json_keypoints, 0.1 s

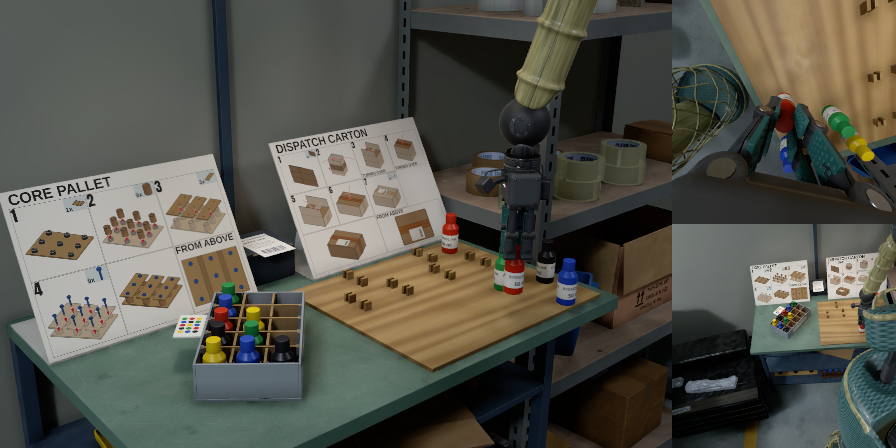R 545 -370 140, 0 0 -100, 35 -94 0, 20. Base. Camera 368 1042 670, 33 -88 -33, -94 -35 0
{"arm": {"points": [545.2, -370.1, 260.2, 537.8, -351.8, 140.2, 551.7, -388.9, 140.2]}, "base": [0.0, 0.0, 0.000]}

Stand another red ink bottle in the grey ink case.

{"arm": {"points": [580.1, -333.1, 273.9, 573.5, -317.2, 153.9, 585.7, -349.5, 153.9]}, "base": [0.1, 0.0, 0.000]}
